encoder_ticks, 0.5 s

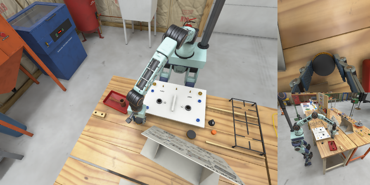R joints 12 56 -12 67 11 58 -24, 623 -201 885, -1 -1 -100, 0 -100 1, 54. Torso joints 371. Base. Camera 940 -48 1717, -52 -22 -82, -29 95 -6
2186,2680,1916,2815,2169,2713,1770,54,371,0,0,2048

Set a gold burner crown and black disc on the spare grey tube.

2186,2627,1916,2806,2154,2773,1756,46,371,0,0,2048
